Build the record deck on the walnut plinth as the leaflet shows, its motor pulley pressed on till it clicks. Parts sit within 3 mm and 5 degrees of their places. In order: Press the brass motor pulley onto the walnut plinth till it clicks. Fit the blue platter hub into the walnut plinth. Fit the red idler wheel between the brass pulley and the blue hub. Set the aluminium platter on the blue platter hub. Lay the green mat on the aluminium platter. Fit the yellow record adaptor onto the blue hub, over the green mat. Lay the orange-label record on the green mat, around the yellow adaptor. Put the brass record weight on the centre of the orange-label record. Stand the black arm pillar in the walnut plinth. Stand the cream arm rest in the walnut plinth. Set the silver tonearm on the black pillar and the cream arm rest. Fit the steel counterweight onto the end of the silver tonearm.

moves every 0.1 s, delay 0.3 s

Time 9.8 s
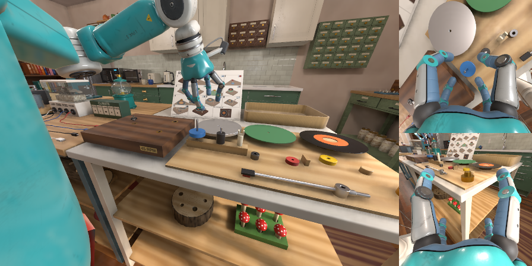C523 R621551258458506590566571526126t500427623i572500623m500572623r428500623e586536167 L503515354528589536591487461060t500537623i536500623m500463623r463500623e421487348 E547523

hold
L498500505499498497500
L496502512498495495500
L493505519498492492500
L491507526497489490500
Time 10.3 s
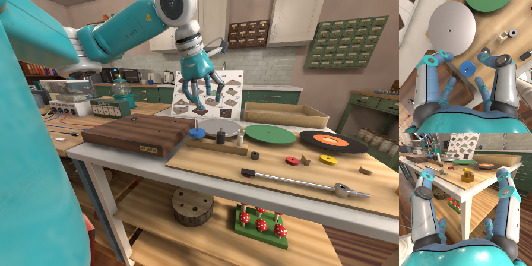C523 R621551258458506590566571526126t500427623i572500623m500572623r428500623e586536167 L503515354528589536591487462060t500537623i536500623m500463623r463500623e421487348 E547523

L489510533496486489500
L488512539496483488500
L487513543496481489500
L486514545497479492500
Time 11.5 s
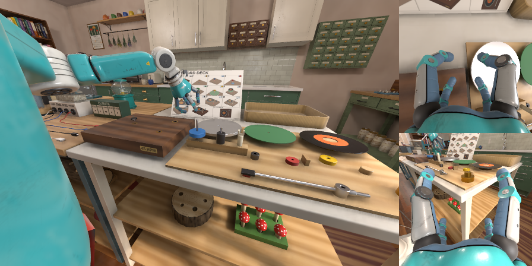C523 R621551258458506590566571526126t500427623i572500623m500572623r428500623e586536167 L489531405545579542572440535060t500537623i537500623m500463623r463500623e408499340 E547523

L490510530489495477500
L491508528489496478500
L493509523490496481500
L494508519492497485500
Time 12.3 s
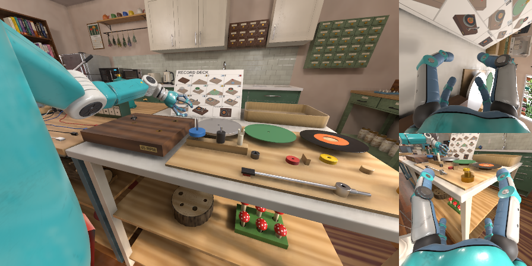C523 R621550258458506590566571526126t500427623i572500623m500572623r428500623e586536166 L483539428580552530522428566060t500537623i537500623m500463623r463500623e423510341 E547523

hold
hold
hold
R500499500
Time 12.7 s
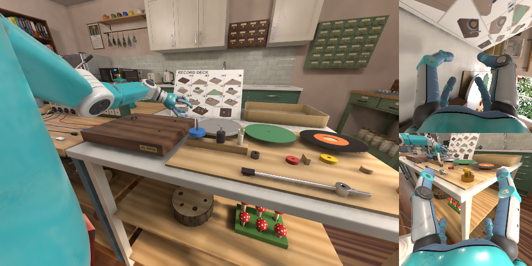C523 R621550258458506590566571526126t500427623i572500623m500572623r428500623e586536166 L482540429581551529520429568060t500537623i537500623m500463623r463500623e426510342 E547523

R501500500498500499500
R502502500497501497500
R503504501495502496500
R505505501494503494500
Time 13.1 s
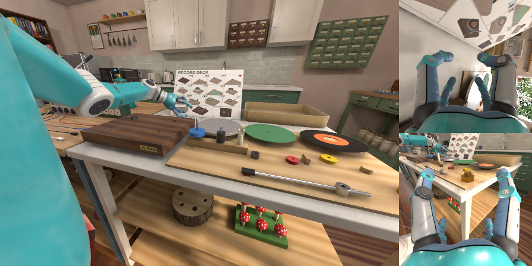C523 R621551258458506590566571526126t500427623i572500623m500572623r428500623e586536167 L482540429581551530520429568060t500537623i537500623m500463623r463500623e426510342 E547523

R507506501493504492500
R509507501492505491500
R511507500491506489500e501498495
R514506499490507487500e502498494
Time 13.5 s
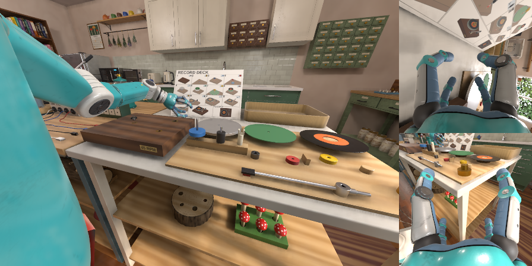C523 R624554259463519591573566516126t500427623i572500623m500572623r428500623e587535165 L482540429581551530520429568060t500537623i537500623m500463623r463500623e426510342 E547523

R517505499490508486500e503497492 L500499499
R519503499491509483500
R522499499492510481500
R524494498493510479500
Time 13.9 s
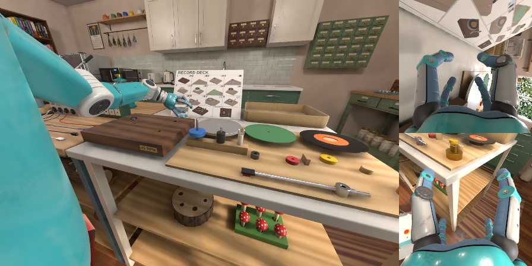C523 R630557259475536590584555501126t500427623i572500623m500572623r428500623e588535163 L482540429581551530520429568060t500537623i537500623m500463623r463500623e426510342 E547523

R525488498495510477500
R524481499498509474500
R521473500500508472500e504494488
R517465501502507471500e505492487
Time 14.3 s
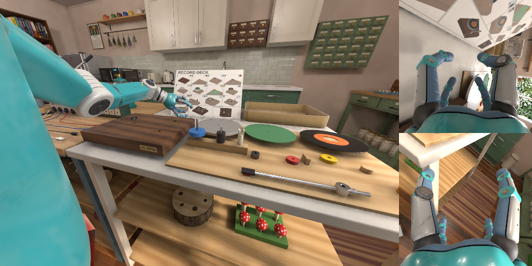C523 R642556258506550586596523481126t500427623i572500623m500572623r428500623e590532158 L482540429581551530520429568060t500537623i537500623m500463623r463500623e426510342 E547523

R512457503505506470500e505491487
R507450504508503468500e505491488
R504443505509500465500e507489490
R502436506509498461500e510486492
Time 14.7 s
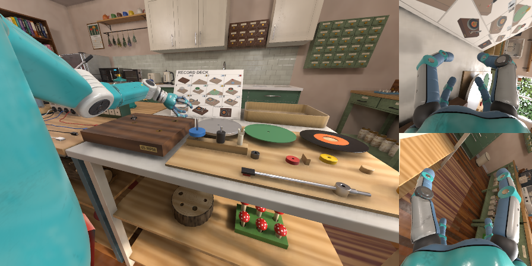C523 R651541258535539585593481470126t500427623i572500623m500572623r428500623e592528152 L482540429581551530520429568060t500537623i537500623m500463623r463500623e425510342 E547523

R497431506510496458500e512483494
R486431506509492456500e512482494
R472435506508488455500e511482494
R460444505507485456500e510481494
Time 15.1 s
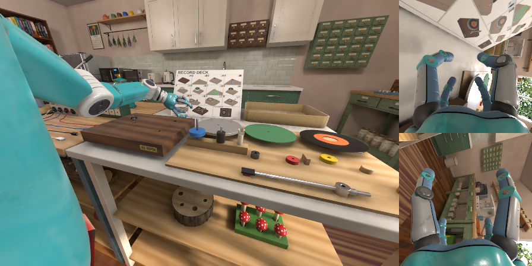C523 R652517261546508589574441467126t500427623i572500623m500572623r428500623e595524149 L482540429581551530520429568060t500537623i537500623m500463623r463500623e426510342 E547523

R450455503505483456500
R437467502502478454500e510479493
R435483498499477456500e510479494
R437499494495476457500e509478494
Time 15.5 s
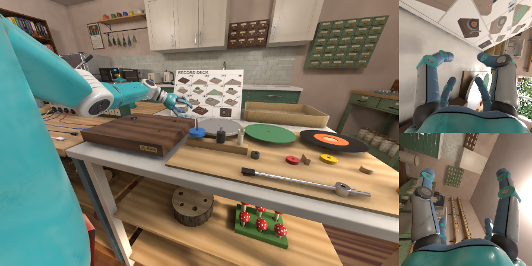C523 R635489264516473595522407470126t500427623i572500623m500572623r428500623e601514146 L482540429581551530520429568060t500537623i537500623m500463623r463500623e426510342 E547523

R442510489493477455500e507481495
R450517485496479450500e505485497
R460518483502480443500e504489499
R471519482507481439500e504491501
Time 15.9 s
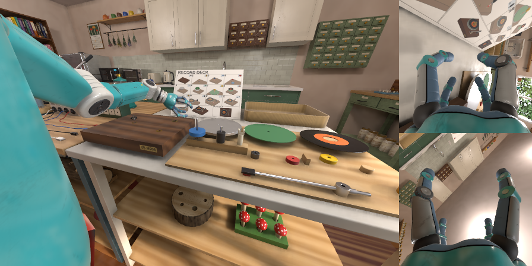C523 R606488262466486593467409475126t500427623i572500623m500572623r428500623e604505143 L482540429581551530520429568060t500537623i537500623m500463623r463500623e425510342 E547523

R482522482508480439500e503493500
R493524481507479440500e503493502
R503524480505479443500e503492502
R512523480502480447500e502495501
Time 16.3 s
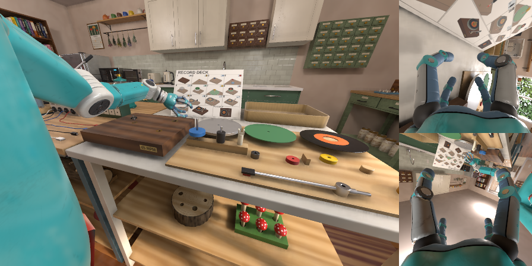C523 R593498254445525579418467453126t500427623i572500623m500572623r428500623e606501142 L482540429581551530520429568060t500537623i537500623m500463623r463500623e425510342 E547523

R520519481500481450500e502494501
R526515481497481453500e503493501
R530510480495483457500e502495501
R532505480493485460500e502495501
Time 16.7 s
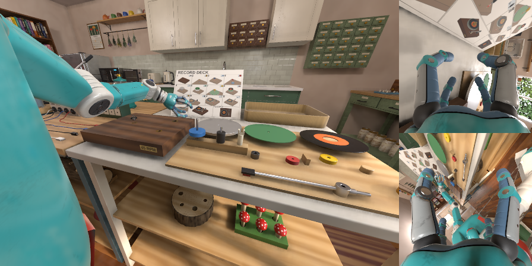C523 R598510245460565565438532429126t500427623i572500623m500572623r428500623e607498143 L482540429581551530520429568060t500537623i537500623m500463623r463500623e426510342 E547523

R532501480491486464500e502494501
R531496480490488468500e502494502
R530492481490490471500e501496500
R528491482490492474500e501497500
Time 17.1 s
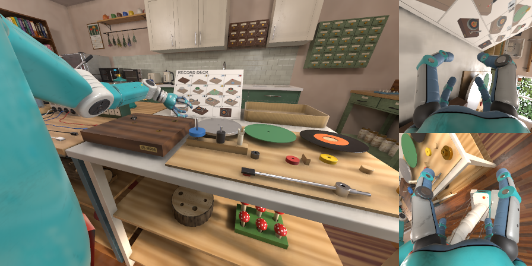C523 R612513236493587549483548414126t500427623i572500623m500572623r428500623e608495143 L482540429581551530520429568060t500537623i537500623m500463623r463500623e426510342 E547523

R525489483490494478500e501497500
R521488483490496481500e501497500
R517488485491497484500e501497500
R514489487492497487500e501498500
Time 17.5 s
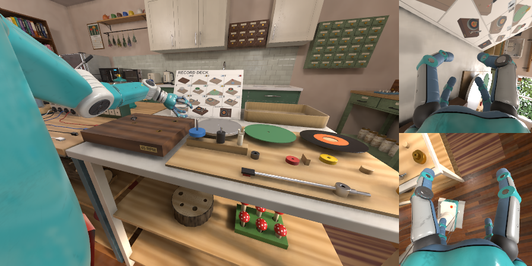C523 R624510228520591537509536407126t500427623i572500623m500572623r428500623e608494143 L482540429581551530520429568060t500537623i537500623m500463623r463500623e426510342 E547523

R512490490494498490500e500500499
R508492492495499492500e500500499
R505494494496499494500e501498500
R503496496
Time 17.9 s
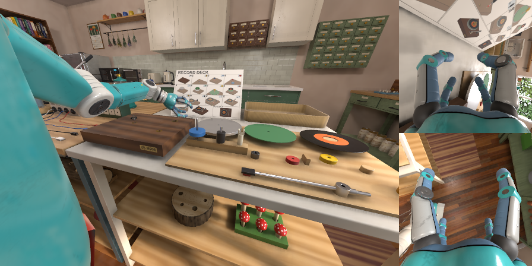C523 R633505221540588526521519404126t500427623i572500623m500572623r428500623e608493143 L482540429581551530520429568060t500537623i537500623m500463623r463500623e426510342 E547523

hold
hold
hold
hold
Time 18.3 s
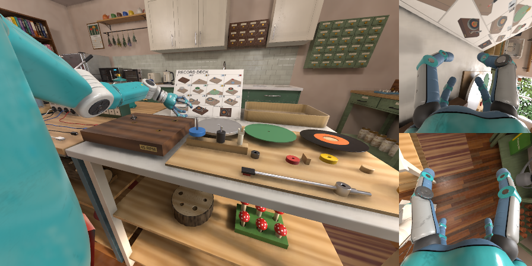C523 R635503219544587523523514404126t500427623i572500623m500572623r428500623e609492143 L482540429581551530520429568060t500537623i537500623m500463623r463500623e425510342 E547523

hold
hold
R499499499
hold
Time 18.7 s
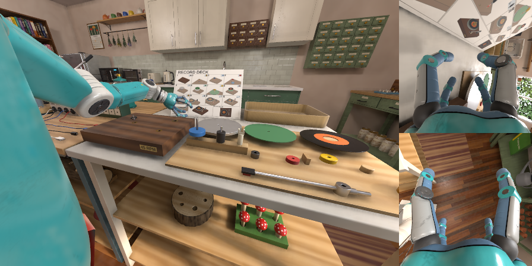C523 R635504219544587523523514404126t500427623i572500623m500572623r428500623e609492143 L482540429581551530520429568060t500537623i537500623m500463623r463500623e425510342 E547523

hold
L500492499t500504500i504500500m500497500r497500500
R498499499e500494498 L499485499501500500500t500512500i512500500m500488500r488500500
Re500491496 L496482498503502504500t500517500i517500500m500483500r483500500
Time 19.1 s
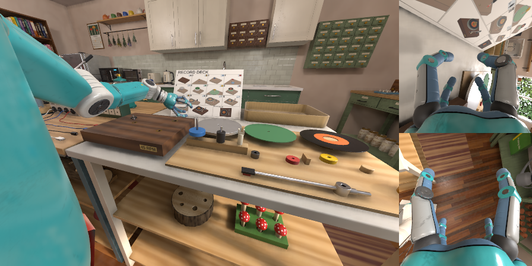C523 R635504219544587523523514404126t500427623i572500623m500572623r428500623e609492143 L482540429581551530520429568060t500537623i537500623m500463623r463500623e425510342 E547523

R498498499e500491496 L493481495505504509500t500513500
R498498499e499492494 L490481492508506516500
R498498498e499492495 L487483490511508521500
R497499498e499492494 L484485488512510522500i501500500m500499500r499500500
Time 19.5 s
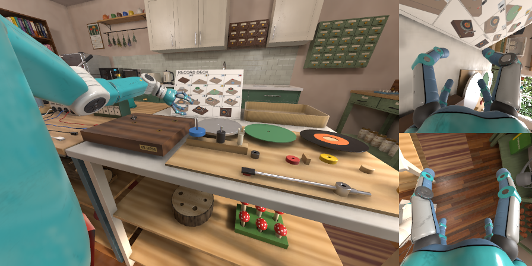C523 R634504219544587523523514404126t500427623i572500623m500572623r428500623e609489141 L481533428578555529526428564090t500552623i551500623m500449623r449500623e421507342 E547523

Re500492497 L483487486511511523500
R498498499 L482487486511511523500
R497498498 L482489485511512523500
R497498498 L481489485511513522500
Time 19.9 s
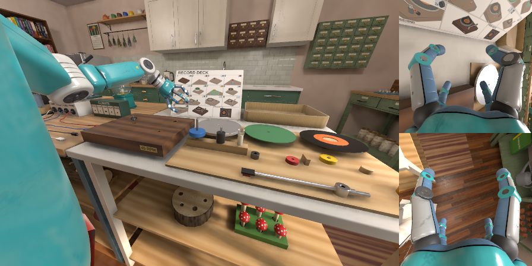C523 R633504218544587523523514404126t500427623i572500623m500572623r428500623e608485139 L474527423561573531558432545095t500554623i554500623m500446623r446500623e412499342 E547523

R497499498 L480489484510514522500
R497499498499500500500 L479490484510516521500
R497499498 L478490483508518520500e483479492
R496498498 L475489482505520518500e484481491
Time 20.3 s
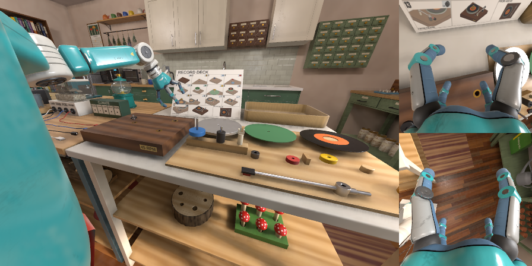C523 R632504218544587523523514404126t500427623i572500623m500572623r428500623e608485138 L466523417540585535585452521095t500554623i554500623m500446623r446500623e403489340 E547523

R496498498 L474489481501523515500
R497499498 L473489481497525512500
R497499499 L473490481494526510500
R498499499 L474490482492526508500
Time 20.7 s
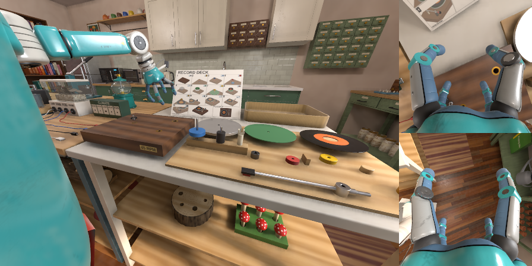C523 R631504217544587522523513404126t500427623i572500623m500572623r428500623e608485138 L455519409526591532596476489095t500554623i554500623m500446623r446500623e396480337 E547523

R498499499 L475490483490525508500
R498499498 L477490483490525508500
R498499498 L479491484490524507500
L481492487491520506500
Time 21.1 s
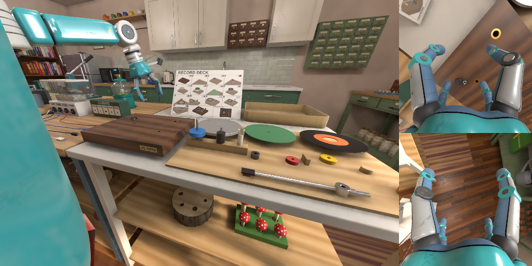C523 R630504217544587522523513404126t500427623i572500623m500572623r428500623e608485137 L445516402523596515590486458095t500554623i554500623m500446623r446500623e393475334 E547523

R498498499 L484493489492516505500
L489494492494512504500
R498499499e500495499 L492496494496509503500
R499499499500500501500e500495499
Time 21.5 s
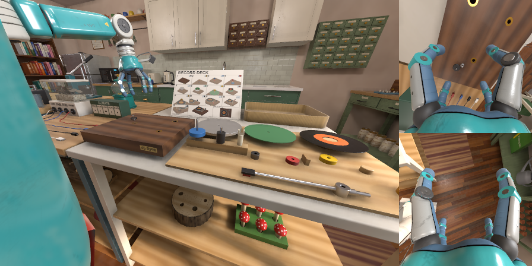C523 R629504216544587523523513404126t500427623i572500623m500572623r428500623e607484137 L435512395513599493571486431095t500554623i554500623m500446623r446500623e394470335 E547523

Re500498500
hold
hold
R499499500 B500500499
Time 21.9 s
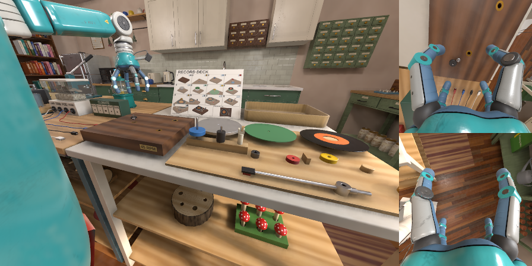C523 R629503216543587522523514404126t500427623i572500623m500572623r428500623e607482136 L433511393509599489566486426095t500554623i554500623m500446623r446500623e395469336 E547523

B501500492
B504500477
R500499499 B507499460
L502499500 B508499446
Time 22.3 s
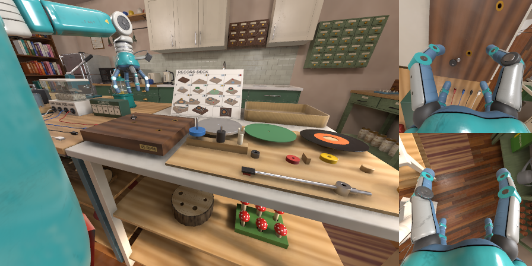C523 R629503216543587522523514404126t500427623i572500623m500572623r428500623e608482136 L433511393509599489566486426095t500554623i554500623m500446623r446500623e395469336 E547523

R501500499500501500500 B509498437
L501499500500501500500 B511496433
R500499499 B512494435
B511493442
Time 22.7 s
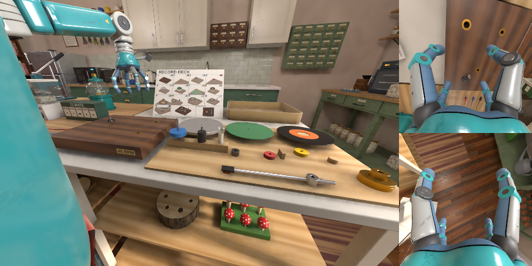C523 R629503216543587522522514403126t500427623i572500623m500572623r428500623e607482136 L434510393509599489566486426095t500554623i554500623m500446623r446500623e395469336 E547523

B509492452
R499498500 L498499499 B507490468
L498499499 B505488480
R500499501 B502487491
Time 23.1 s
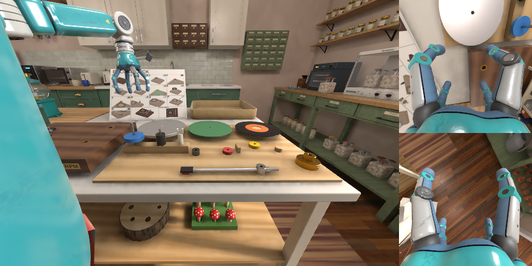C523 R629503216543587522522514403126t500427623i572500623m500572623r428500623e607482136 L434511393509599489566486426095t500554623i554500623m500446623r446500623e395469336 E547523

L497498499
hold
R500499500500499500500 L499498500500499500500
L501500501
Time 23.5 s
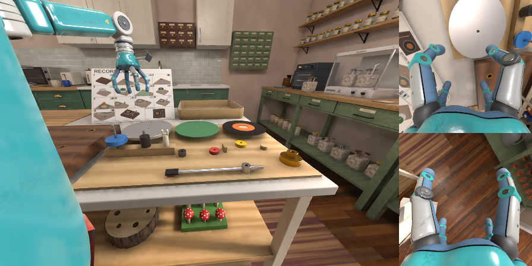C523 R629503216543587522522514403126t500427623i572500623m500572623r428500623e607482136 L433511393509599489566486426095t500554623i554500623m500446623r446500623e395469336 E547523

hold
hold
R499498499
hold
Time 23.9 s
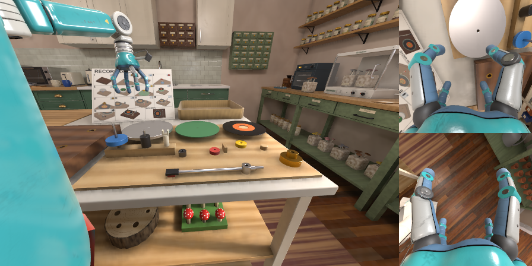C523 R629503216543587522523514404126t500427623i572500623m500572623r428500623e607482136 L433511393509599489566486426095t500554623i554500623m500446623r446500623e395469336 E547523

hold
L499505499502500500500 B500500500
L499512499504500501500
L500520499506499501500
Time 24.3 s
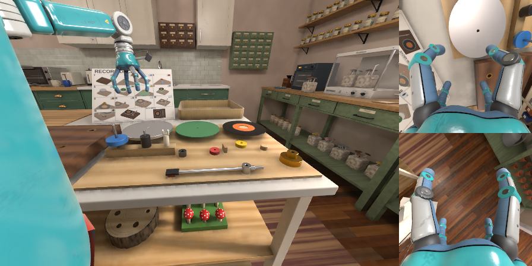C523 R629503216543587522523514404126t500427623i572500623m500572623r428500623e607482136 L433511393509599489566486426095t500554623i554500623m500446623r446500623e395469336 E547523

L500527499508499501500
L499534499506500501500
L500538500
L501537501497500499500
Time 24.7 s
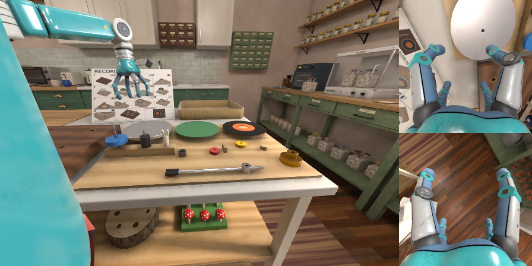C523 R629503216543587522523514404126t500427623i572500623m500572623r428500623e607482136 L433518393508600496567492426095t500554623i554500623m500446623r446500623e392470334 E547523

L501531501493501498500
L500523501493501498500
L500515500495500499500
L500507500
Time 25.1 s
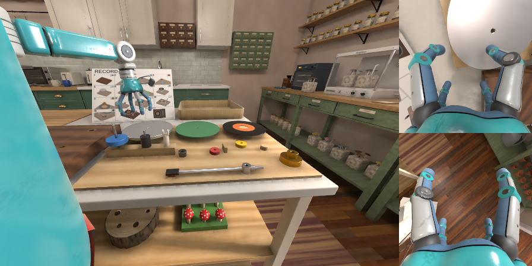C523 R629503216543587522523514404126t500427623i572500623m500572623r428500623e607482136 L433534394508600496566492426095t500554623i554500623m500446623r446500623e391478333 E547523

hold
hold
hold
Lt500504502i501500500m500519500r499500500
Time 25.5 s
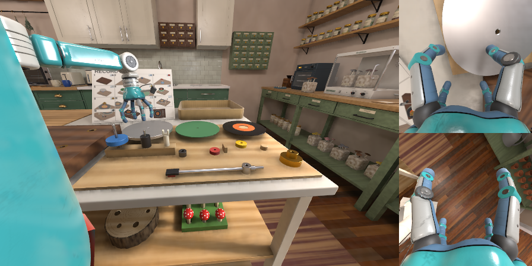C523 R629503216543587522523514404126t500427623i572500623m500572623r428500623e607482136 L433540394509599490566486426095t500554623i554500623m500446623r446500623e395484335 E547523

Lt500513499m500513502
Lt500523493m500515501
Lt500526490m500520496
Lt500520492m500520496
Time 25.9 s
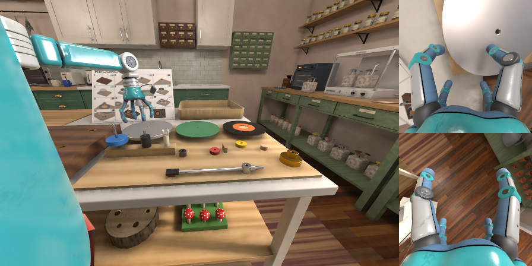C523 R629503216543587522523514404126t500427623i572500623m500572623r428500623e607482136 L433540394509599490566486426089t500559624i554500623m500457624r446500623e394484335 E547523

Lt500512494m500519494
Lt500510495m500518493
Lt500509495m500517491
Lt500508495m500516490
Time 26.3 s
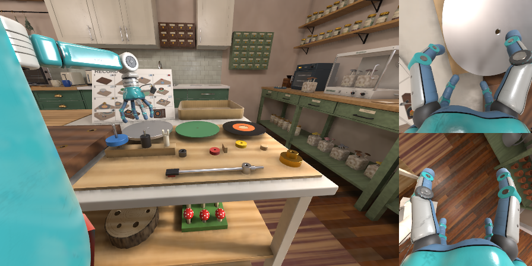C523 R629503216543587522523514404126t500427623i572500623m500572623r428500623e607482136 L433540394509599490566486426096t500585615i554500623m500475621r446500623e394484335 E547523

Lt500508493m500515489
Lt500506494m500514488
Lm500512487
Lt500503497m500506494
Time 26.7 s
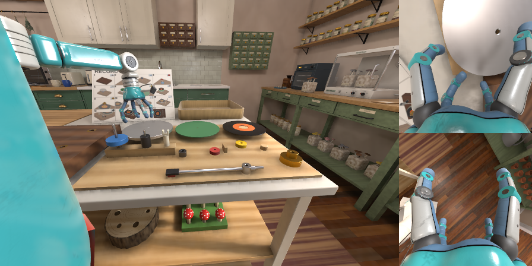C523 R629503216543587522523514404126t500427623i572500623m500572623r428500623e607482136 L433540394509599490566486426086t500597607i554500623m500497610r446500623e394483335 E547523

L499504501m500505494
L498509502500501500500t500503497m500505493
L498511503t500503497
L499511502m500504493
